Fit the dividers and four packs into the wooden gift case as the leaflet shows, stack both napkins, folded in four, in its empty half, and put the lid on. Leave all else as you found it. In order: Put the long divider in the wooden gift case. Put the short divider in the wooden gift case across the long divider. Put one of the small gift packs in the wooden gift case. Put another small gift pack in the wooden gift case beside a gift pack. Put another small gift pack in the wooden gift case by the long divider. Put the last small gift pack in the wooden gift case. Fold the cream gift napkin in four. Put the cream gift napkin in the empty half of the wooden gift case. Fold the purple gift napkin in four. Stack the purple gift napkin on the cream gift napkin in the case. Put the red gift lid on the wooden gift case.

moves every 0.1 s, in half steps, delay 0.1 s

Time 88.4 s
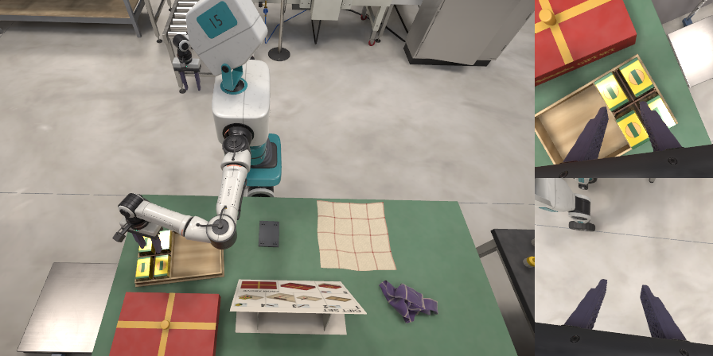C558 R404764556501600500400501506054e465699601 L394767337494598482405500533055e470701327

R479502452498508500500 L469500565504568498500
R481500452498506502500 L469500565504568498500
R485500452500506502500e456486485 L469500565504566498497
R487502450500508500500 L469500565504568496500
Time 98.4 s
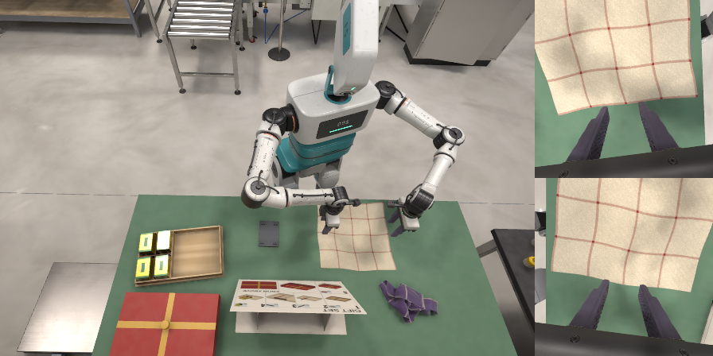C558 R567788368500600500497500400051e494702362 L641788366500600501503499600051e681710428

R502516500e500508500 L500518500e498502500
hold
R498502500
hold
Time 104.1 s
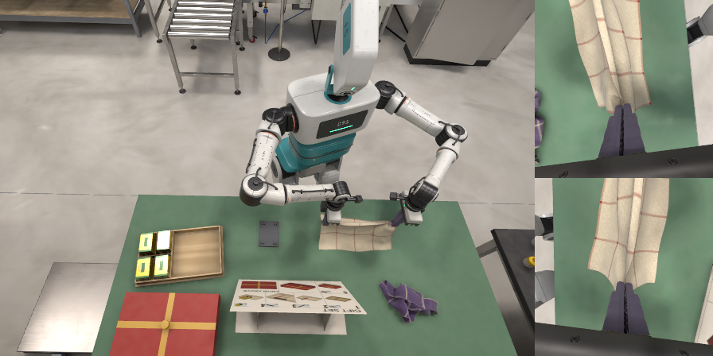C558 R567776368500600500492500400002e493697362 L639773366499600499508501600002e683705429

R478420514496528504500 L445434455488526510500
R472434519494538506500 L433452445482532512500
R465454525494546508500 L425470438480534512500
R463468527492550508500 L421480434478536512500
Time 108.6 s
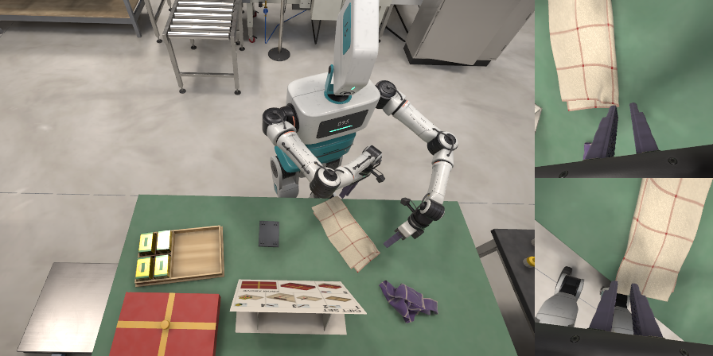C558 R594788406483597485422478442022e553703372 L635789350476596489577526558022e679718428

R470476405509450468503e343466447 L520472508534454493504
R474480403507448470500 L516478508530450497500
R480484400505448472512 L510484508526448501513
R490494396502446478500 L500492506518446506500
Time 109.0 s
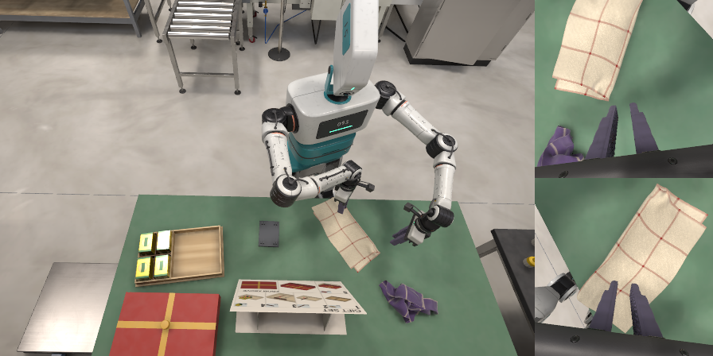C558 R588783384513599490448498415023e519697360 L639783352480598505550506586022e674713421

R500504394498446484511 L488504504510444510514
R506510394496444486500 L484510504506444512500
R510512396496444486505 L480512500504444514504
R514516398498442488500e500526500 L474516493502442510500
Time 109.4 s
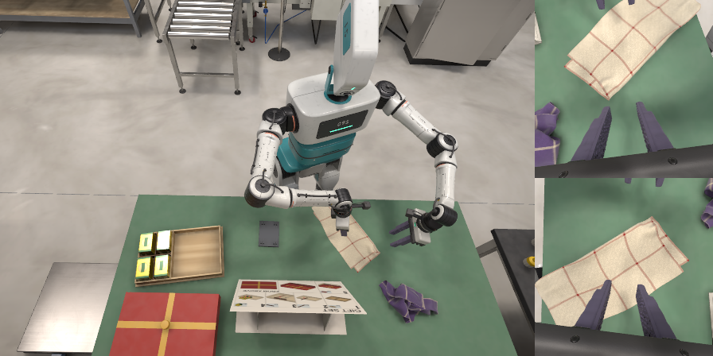C558 R589784361528596499487503401048e498699361 L636784353471596502510500600048e675714423

R520522400498440492500e528530497 L468522487500442506500
R528526409498440496500e556536495 L464526483500446504500
R530528421498444498500e576538498 L464526481500448502500
R525524441498456498500e576530500 L470520483500460502500
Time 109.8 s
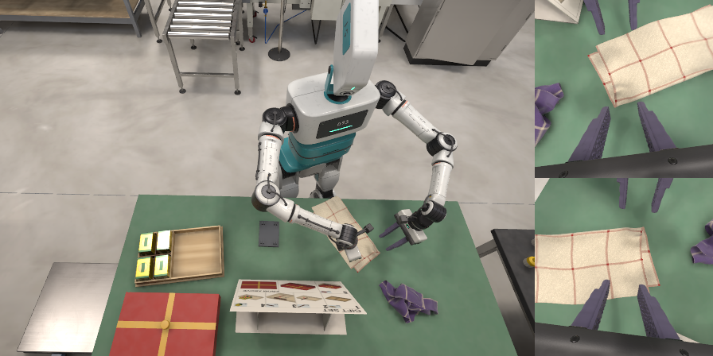C558 R593789340531594513531503405048e503706360 L629789350468594489467500595047e678718426

R519516460498470498500 L478512488498472502500
R510508482498484500500 L488508496498486500500
R504502496 L498502498500496500500
hold
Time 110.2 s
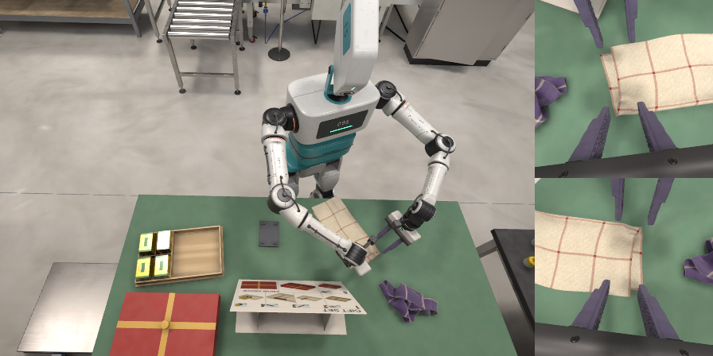C558 R597792332529594519549502413048e516712361 L625791348470594483451500587047e678719426

R500500500498500500500
R502502500498500500505 L500502500
R508512500502498502500 L496512498502498500500
R514526500504496502511 L492526494504496502503
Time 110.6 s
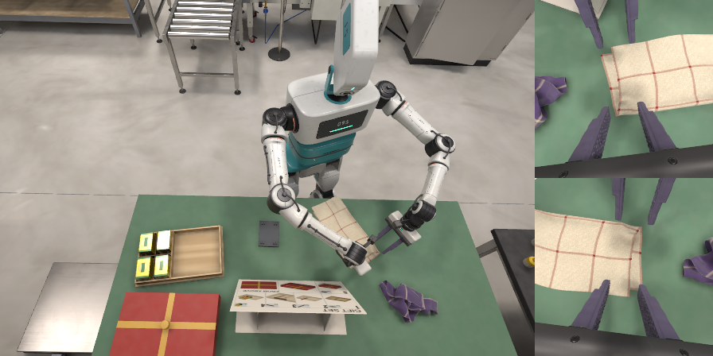C558 R597792332529594518549502413048e516712361 L625791347470594483451500587047e677719426

R522536498506496504500 L490538490506494504500
R524540498506494504507 L488542490506494504500
R520534500504496502500 L490534492504496502500
R510528500502498502500 L496524496
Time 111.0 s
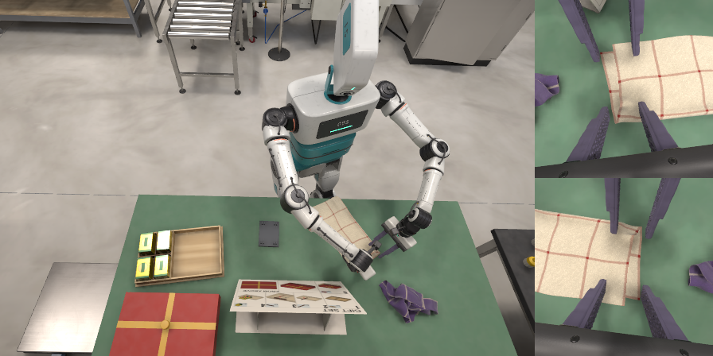C558 R602800332526594524552507415061e528717363 L623800345468594487447494585050e673723423

R502520500 L498518498500500500500
R500518500 L500516500
hold
R500518502 L500510500
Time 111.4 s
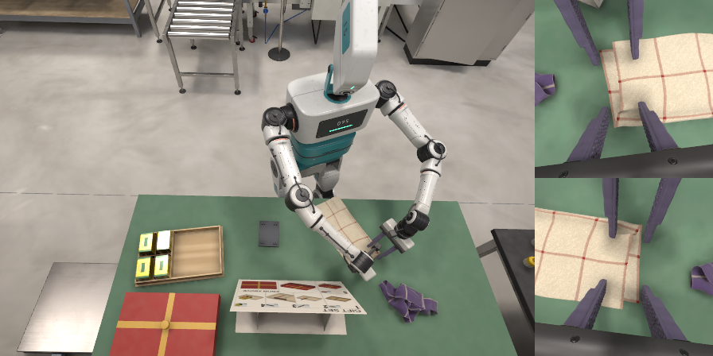C558 R602802332526594524553507415059e532719365 L622802345468594486447495585050e671725423

hold
hold
hold
R498514500
R498512500504502502500 L502508500
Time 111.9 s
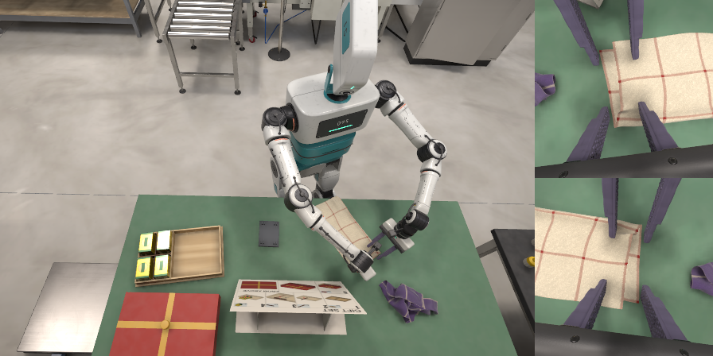C558 R602802332526594523553506415059e532719365 L622802345469594486447495585050e671725423

R498510500 L502508500502502502500
R498510500502502502491 L502508500502502500492
R498510498 L502508500502502500500
R496510500502502502480 L500508502502502500483
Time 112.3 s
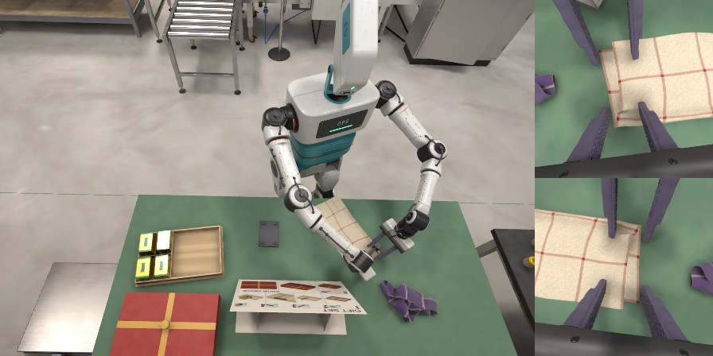C558 R602802332526594523552507415060e531719365 L622802345468594486448495585050e671725423

R494510504504502504500 L498506506
R490510510506502504475 L494506510504502502491
R488508518506500504500 L492506512
R488508520506500506490 L490506514504502502490
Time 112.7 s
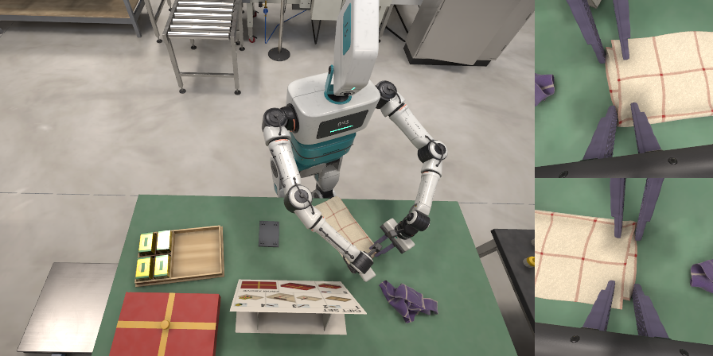C558 R602802332526594524550508414031e531719365 L623802345468594487449494586025e671725423

R488510518508502506500 L490508514506502504500
R490510518508502506490 L492506512506502504494
R488510518510500506488 L492506514508502504500
R488508520510500506493 L492508514508502504495
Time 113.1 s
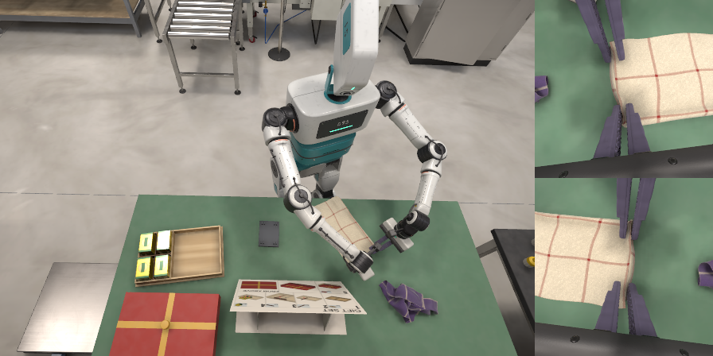C558 R601802334523593527549512414012e531719365 L621802347466594490450491586009e671725423

R488510520510500506494 L490508516510502506495
R490510516508502506500 L490506516
R490510516 L490508514504502502500
R490510514 L492508514
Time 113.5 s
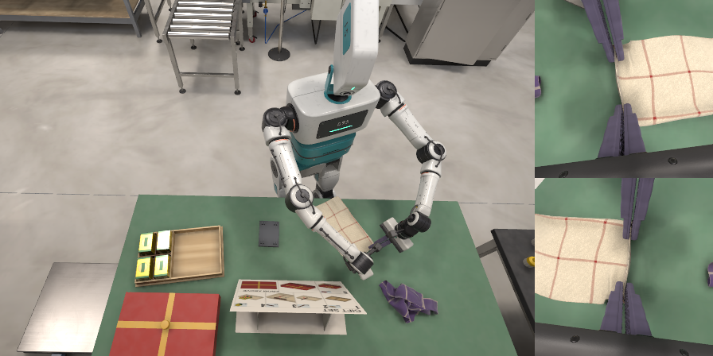C558 R599802337521593531548518414005e532720365 L620802349463593493450487586003e671726422

R492510510502500502490 L492508512
R494508504
hold
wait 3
R492488506496498500500 L492486510500502498500
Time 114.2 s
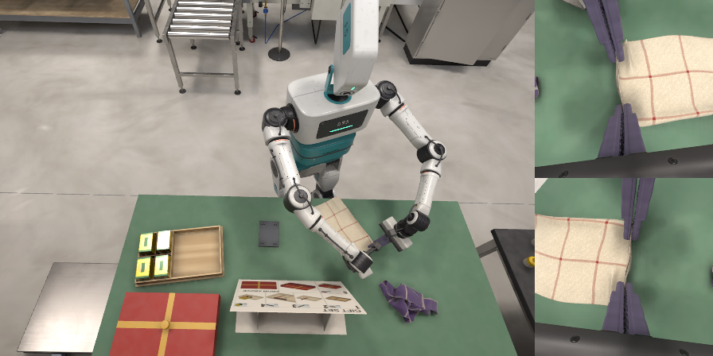C558 R599802338521592532548518414003e531720365 L620802350464593493451487586003e671726423

R490462510492496496500 L490462514496500496500
R492428510488496492500 L492426514490496494500
R492406516486496490500e418442482 L488406518488496492500
R490396522486496490500e426438486 L486398522490498494500
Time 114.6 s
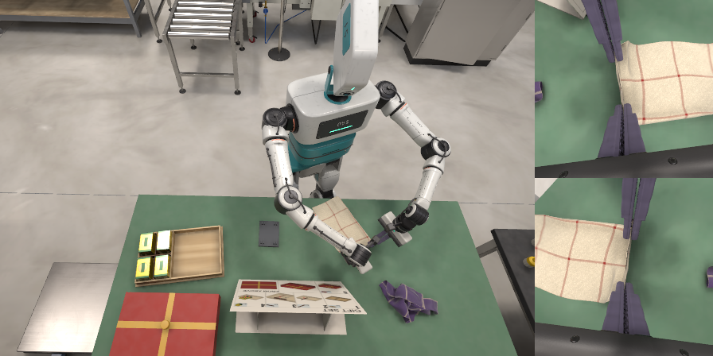C558 R597794339523594527550512414003e520715362 L618794352467594489450492586003e676721425

R485396526492496494500e442446495 L483396526494498496500
R483396528496498496500e454446497 L481396528
R483396530498498498500 L481396528
R483396528 L483396526
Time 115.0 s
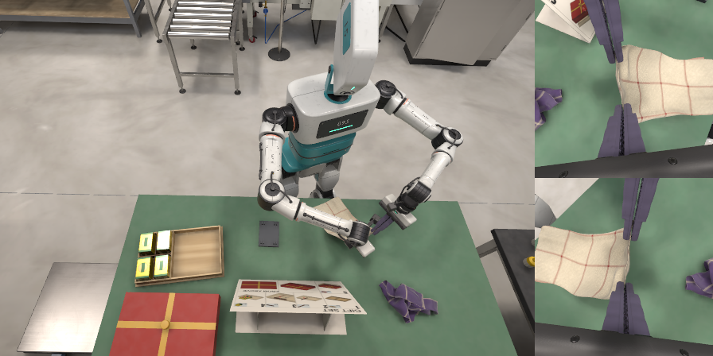C558 R594771345528594519552501415003e506701360 L615771357471594483448499585003e681710428

R488394520 L488394518
R494392506502502500500e502448504 L494394504502502500500
R502392492e512446506 L500394490502504500500
R506394484e524450506 L504394482
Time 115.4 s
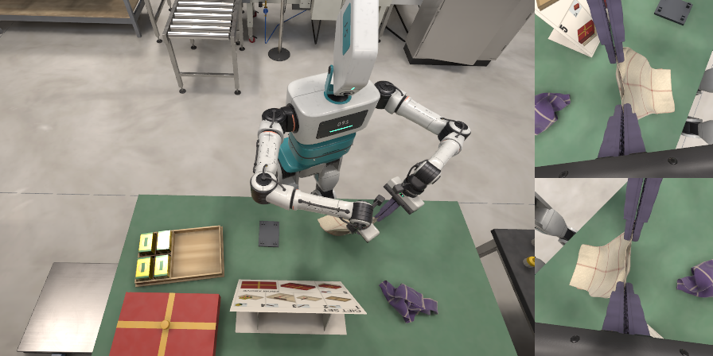C558 R592747349529594518552501415003e502691361 L612747361471594483448499585003e681700427

R510396478500502500500e534452507 L509396474500502500500
R515404460496504498500e538456509 L513404456496504498500
R517418440490504496500e542462509 L517418436490504496500
R522438418482504492500e538472509 L522440414482504492500
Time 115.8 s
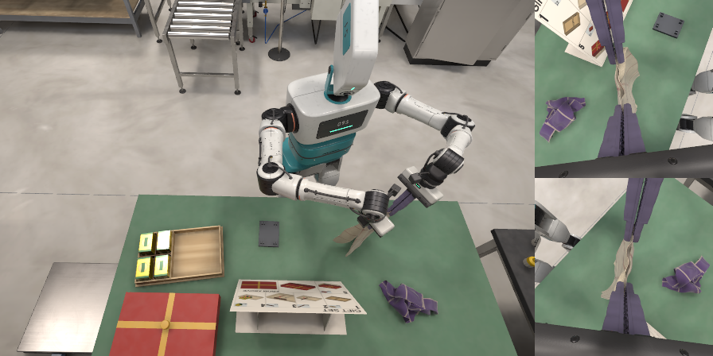C558 R594724343529594517551500414003e508680363 L614724355471594484450500587003e675688422

R524456402474504485500e528482505 L524458398474504485500
R526466397466504481500e508490504 L526466393466504481500
R524468398460506479500 L526468397462504479500
R520474418466504481500 L522476418466502481500
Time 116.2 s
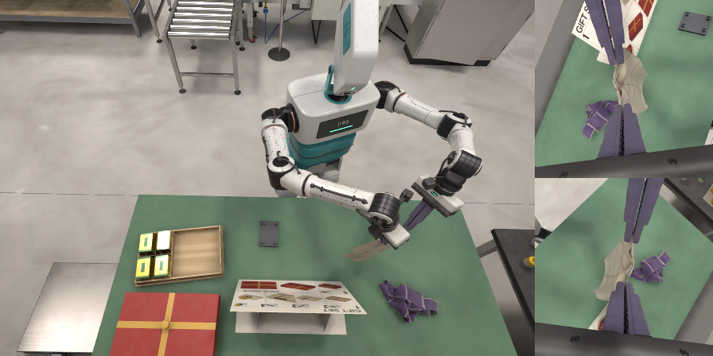C558 R599713323538592501548481414003e515675364 L619713334478592469454519587003e665681416

R515482444476502486500 L515484442474500487500
R509492472486502494500 L509492470484500494500
R502498492 L502498490
hold
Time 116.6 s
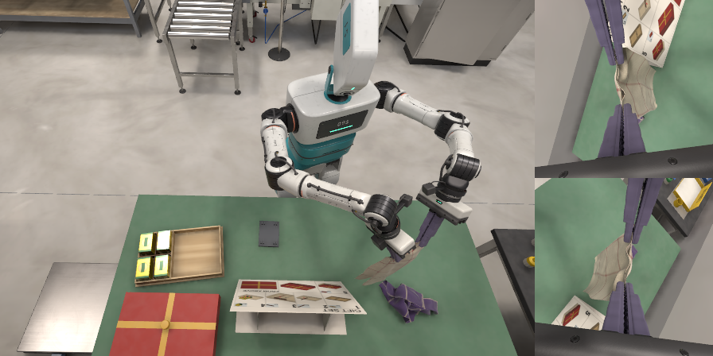C558 R602709311547587484543461419003e514676364 L622709321486587452458538582003e662679415

L500502500500500500500
hold
hold
R500500500
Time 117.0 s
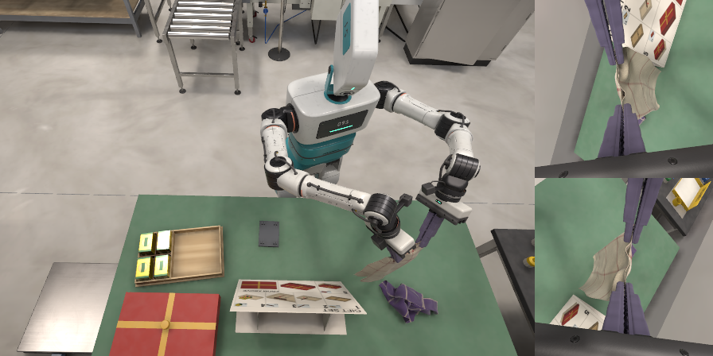C558 R602709310547587483543461419003e513676364 L622709321486587452458539582003e663679415

hold
B500500502
B500500509
B500500518
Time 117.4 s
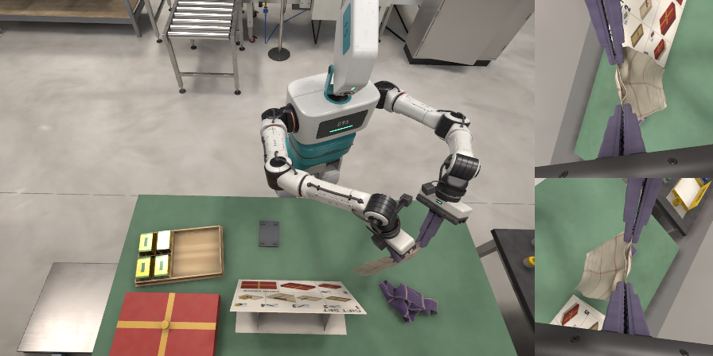C558 R602709310547587483543461419003e513676364 L623709321487587452458539582003e663679416

B500500527
R504500500 B500500535
L502500500 B500500543
L502500502 B500500550
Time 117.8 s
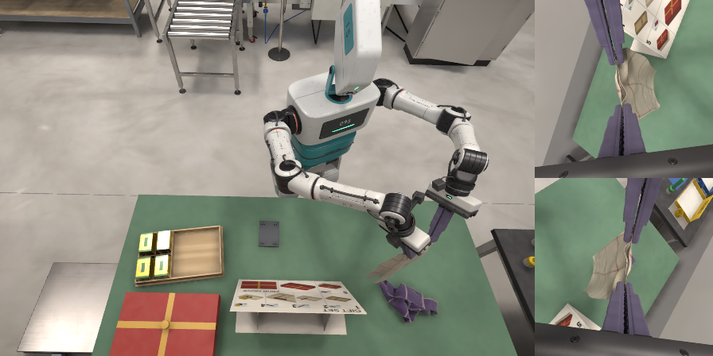C558 R615709314548587487549461422003e522676360 L634709326490587451452539578003e667679424

L502500502 B500500556
R502500502 B500500562
B500500568
L502500502 B500500573
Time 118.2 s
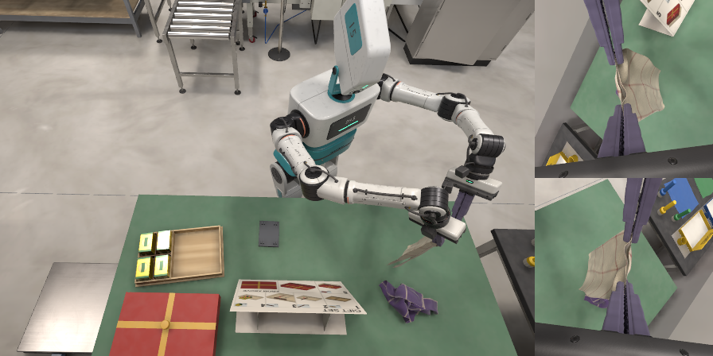C558 R641709325550587495562461432003e542676355 L658709341499587450439539569003e673679442

R500500500500498498500 B500500576
B500500578
R500498500 B500500579
B500500580
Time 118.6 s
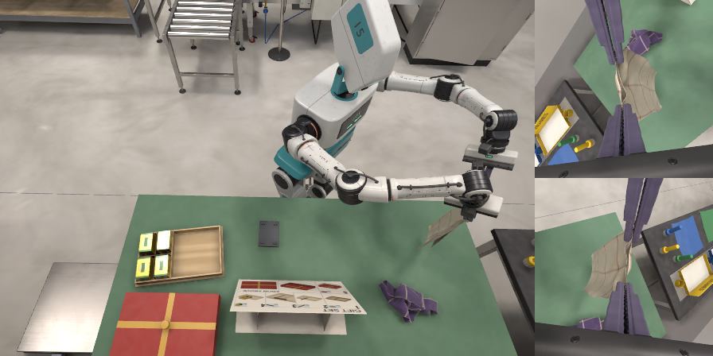C558 R672709347550586507576461449003e569676353 L686709366510587451425539553003e677679469

B500500580
B500500578
B500500576
B500500572
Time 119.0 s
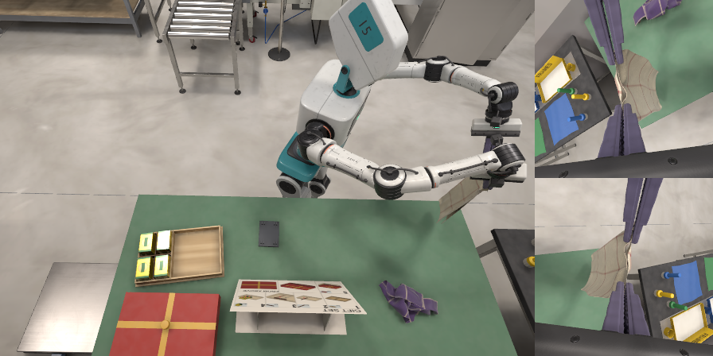C558 R699709378546586519586461469003e597676358 L707709400522587455414539533003e674679497

B500500568
B500500563
B500500557
L500500498 B500500550
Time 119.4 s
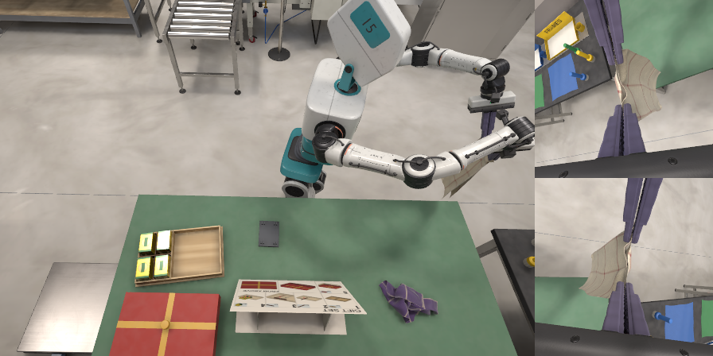C558 R716709409541586529591461488003e620676368 L719709432531587461409539514003e666680520

R498500498 B500500543
B500500535
L500498498 B500500527
R500500498 B500500519
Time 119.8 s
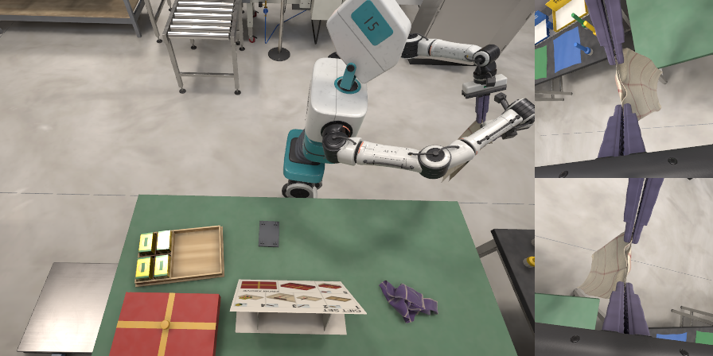C558 R722709430537586534592460500003e634676376 L723709453536587465408539501003e658679533

L498500498 B500500510
R500500496 L498500496 B498500502
R500500496500502500500 B492500499
B483500499
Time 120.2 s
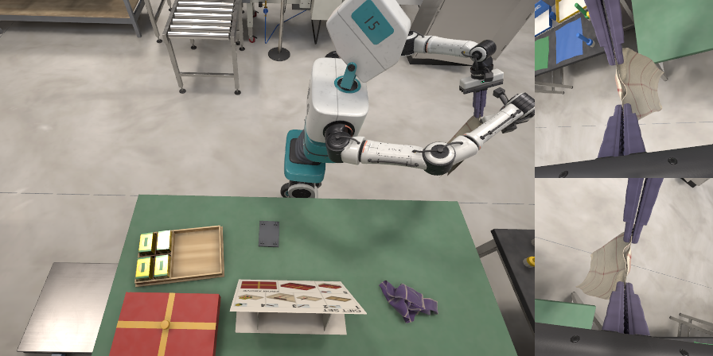C558 R724709436536586535592460504003e637676379 L723709459537587467408539498003e655679536

B474500500
B466500500
B459500499
B452500499
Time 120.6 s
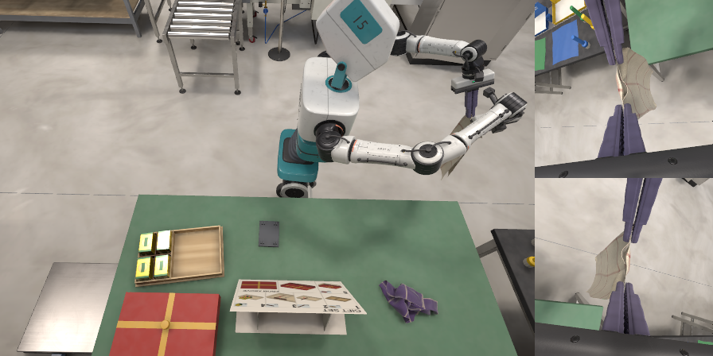C558 R713709436536586535592461503003e626676380 L712709459537587467408539498003e645679537

B446500499
B441500498
B437500498
L500500500 B434500498
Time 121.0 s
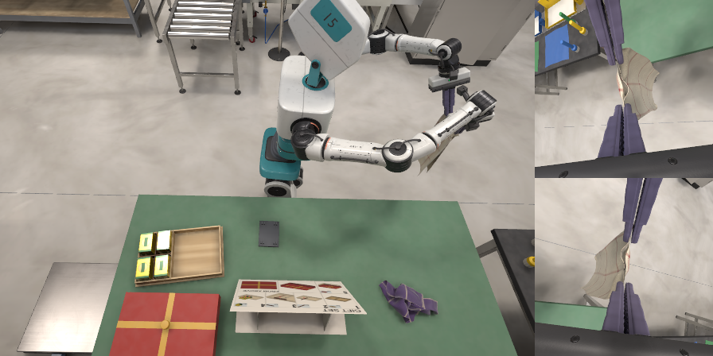C558 R689709438536586535592460502003e602676382 L689709461537587467408539499003e622679539

B433500498
B432500498
B432500499
B434500499
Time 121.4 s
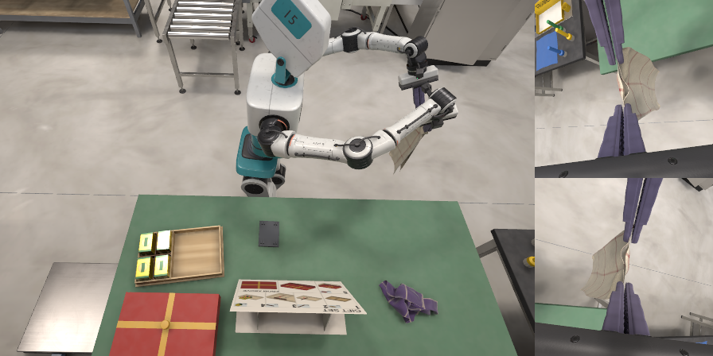C558 R659709440537586535592460502003e572676384 L659709463537587466408539499003e593679541

B437500498
B441501498
B446501498
B451500499
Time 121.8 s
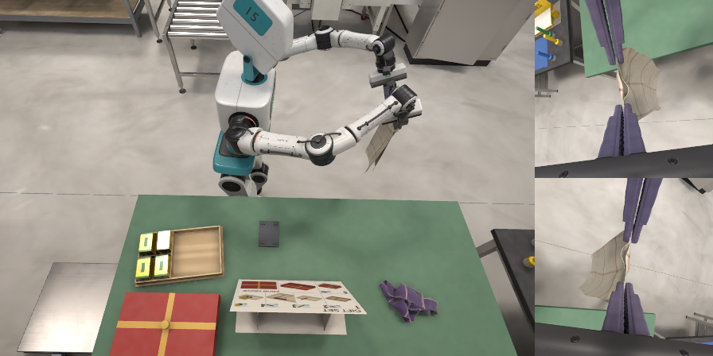C558 R631709442537586534592460501003e543676387 L631709465537587466408539500003e565679544

B458500499
B466500499
B474500499
B482500500
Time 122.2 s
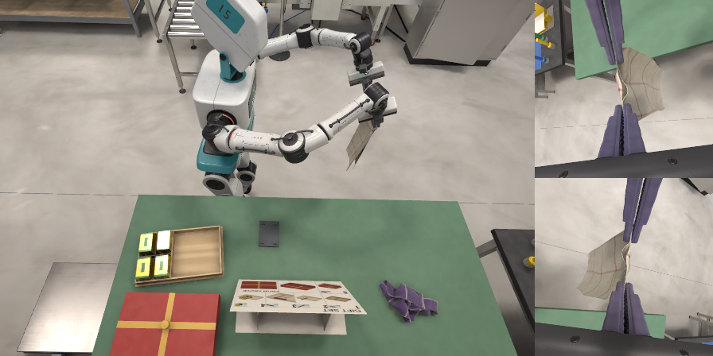C558 R611708444537586534592460501003e524676389 L611709467537586466408539500003e546679546

B490500500
B497500498
B500500494
B501500487
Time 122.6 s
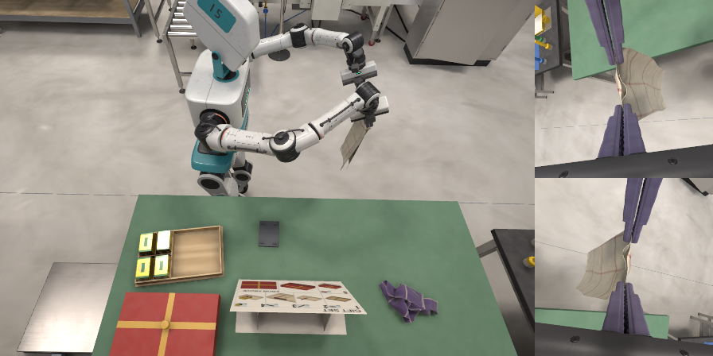C558 R606709444537586534592460501003e518676390 L606709467537586466408539500003e541679547

R498500500 B500500480
B499500473
R498500498 L498500498 B499500467
B500500461
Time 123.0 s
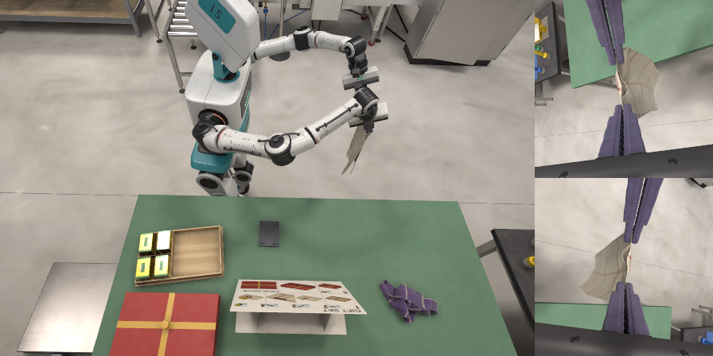C558 R604709435539586532592460495003e513676386 L606709458535587464408539506003e545679541

R500500498 L500500498 B500500455
B500500449
B500500444
L498498498 B500500439
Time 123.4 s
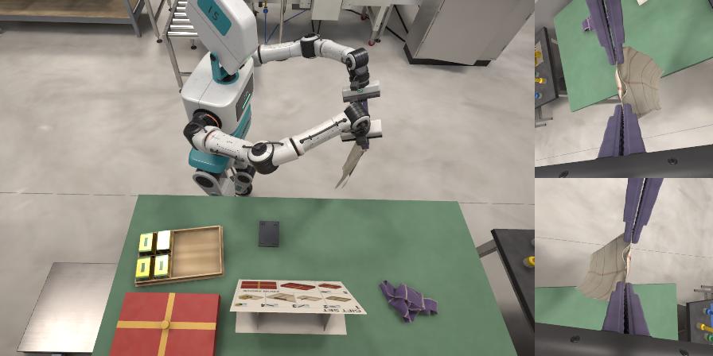C558 R596709414543586526590460483003e499676377 L601709436529587460410539518003e552679527

R500500498 L500500498 B500500435
B500500431
B500500427
B500500424
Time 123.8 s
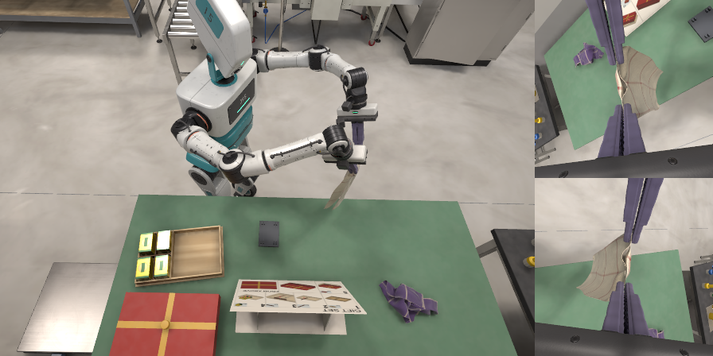C558 R579709385547586517585460465003e477676369 L588709406521587455415539536003e558679505

R498500500 B500500422
B500500420
L498498500 B500500418
B500500417
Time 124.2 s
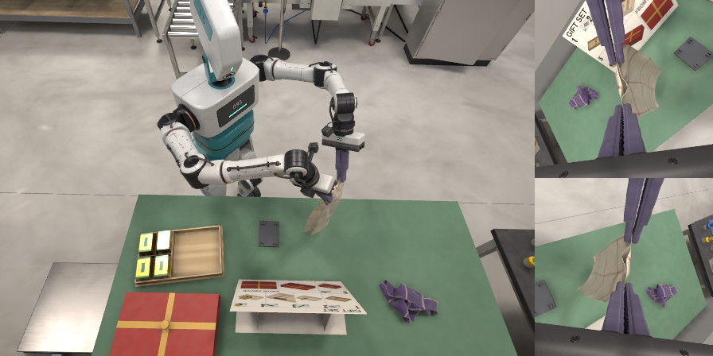C558 R552709356550586505574460446003e448676365 L566709375509587451426539555003e560679477

B500500418
L500500500 B500500418
B500500419
B500500420
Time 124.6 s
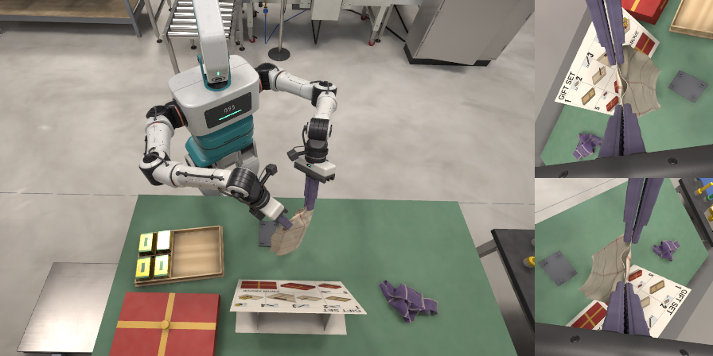C558 R516709334550586493558460429003e418676368 L534709348496587450442539572003e555679449

B500500422
B500500425
B500500428
B500500432
